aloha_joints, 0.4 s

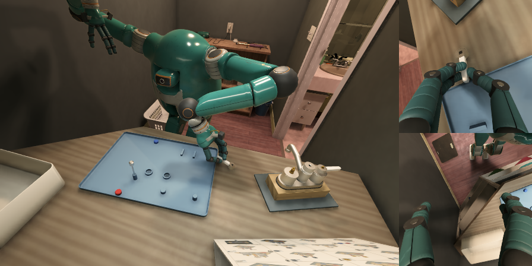R joints 113 89 -46 126 133 -111 -14, 291 -241 310, 0 1 -100, 0 100 1, 126, tips 0 -75 146, 12 74 147, -12 74 147. L joints 84 91 -81 129 -100 105 52, 322 429 43, -19 53 -82, 97 -5 -25, 2, tips 0 11 145, 12 -6 145, -12 -11 147. Torso joints 447. Base. Camera 783 594 545, -67 -39 -63, -55 83 7
[1.471, 1.583, -1.406, 2.248, -1.751, 1.826, 0.904, 0.02, 0.000, 0.011, 0.145, 0.012, -0.006, 0.145, -0.012, -0.011, 0.147, 1.978, 1.547, -0.808, 2.194, 2.316, -1.930, -0.248, 1.00, 0.000, -0.075, 0.146, 0.012, 0.074, 0.147, -0.012, 0.074, 0.147, 0.447, 0.000, 0.000, 0.000]

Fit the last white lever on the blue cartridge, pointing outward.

[1.477, 1.686, -1.361, 2.269, -1.692, 1.730, 0.823, 0.00, 0.000, 0.009, 0.144, 0.012, -0.007, 0.145, -0.012, -0.004, 0.145, 1.977, 1.547, -0.808, 2.194, 2.315, -1.930, -0.249, 1.00, 0.000, -0.075, 0.146, 0.012, 0.074, 0.147, -0.012, 0.074, 0.147, 0.447, 0.000, 0.000, 0.000]
